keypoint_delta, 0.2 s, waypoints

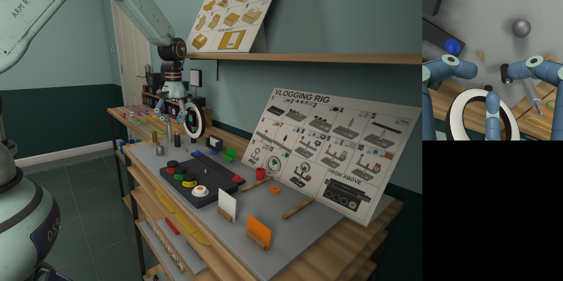R -133 234 815, -1 100 -2, -63 1 77, 39, tips 0 -28 133, 24 13 132, -23 14 133. Base. Camera 1195, 0 35 94, 100 -1 0

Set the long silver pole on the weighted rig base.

R483500549506500499497500502t500500500i500500500m500500500 B500500500
